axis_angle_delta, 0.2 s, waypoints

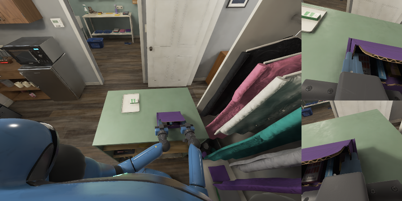R 557 -166 986, 91 24 -35, 25 -97 -1, 2. L 508 20 984, 90 24 -35, 26 -97 1, 2. Base. Camera 105 15 1738, 63 13 -77, 20 -98 0

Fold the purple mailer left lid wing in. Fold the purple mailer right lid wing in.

right position: -0.1 -0.1 -0.5; rotation: 0.02 -0.99 0.13 1.4; gripper: 0.0
left position: -0.1 -0.1 -0.4; rotation: 0.42 -0.88 -0.24 2.1; gripper: 0.0
base: 0.0 0.0 0.0
